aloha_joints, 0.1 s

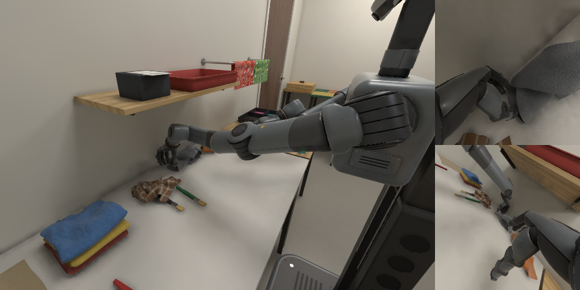R joints -16 89 -21 142 13 -20 55, 441 -184 930, 27 19 -94, 77 54 33, 96, tips 17 -13 122, 29 106 123, 6 107 124, -18 107 121. L joints 64 11 -51 29 43 -44 25, 786 98 812, -3 0 -100, -99 14 2, 44, tips 17 -16 124, 26 -77 125, 6 -77 125, -15 -77 121. Torso joints 646. Base. Camera 161 689 1317, 46 -77 -43, -85 -52 2
[1.122, 0.191, -0.883, 0.512, 0.751, -0.772, 0.437, 0.46, 0.017, -0.016, 0.124, 0.026, -0.077, 0.125, 0.006, -0.077, 0.125, -0.015, -0.077, 0.121, -0.278, 1.550, -0.359, 2.480, 0.224, -0.357, 0.966, 1.00, 0.017, -0.013, 0.122, 0.029, 0.106, 0.123, 0.006, 0.107, 0.124, -0.018, 0.107, 0.121, 0.646, 0.000, 0.000, 0.000]

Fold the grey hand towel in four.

[1.202, 0.114, -0.990, 0.313, 0.916, -0.688, 0.364, 0.46, 0.017, -0.016, 0.124, 0.026, -0.077, 0.125, 0.006, -0.077, 0.125, -0.015, -0.077, 0.120, -0.280, 1.551, -0.357, 2.480, 0.224, -0.356, 0.967, 1.00, 0.017, -0.013, 0.121, 0.029, 0.106, 0.124, 0.006, 0.107, 0.124, -0.018, 0.107, 0.121, 0.646, 0.000, 0.000, 0.000]
